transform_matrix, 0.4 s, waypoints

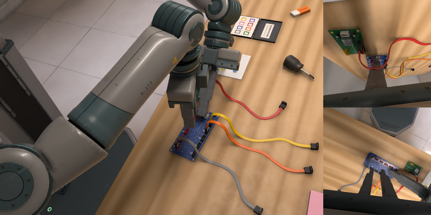R 555 -58 96, 0 -1 -100, -11 99 -1, 22. L 565 12 27, -8 -73 -68, 99 -11 0, 0. Camera 694 -451 683, -29 55 -79, 95 28 -15
right matrix: -0.994 -0.109 0.003 0.555 -0.109 0.994 -0.006 -0.058 -0.002 -0.006 -1.000 0.096; gripper: 0.022
left matrix: 0.075 0.994 -0.078 0.565 0.673 -0.108 -0.732 0.012 -0.736 0.002 -0.677 0.027; gripper: 0.000

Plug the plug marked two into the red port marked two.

right matrix: -0.940 -0.340 -0.001 0.579 -0.340 0.940 0.002 -0.036 0.000 0.002 -1.000 0.061
left matrix: 0.074 0.994 -0.079 0.563 0.677 -0.108 -0.728 0.013 -0.733 0.000 -0.681 0.005
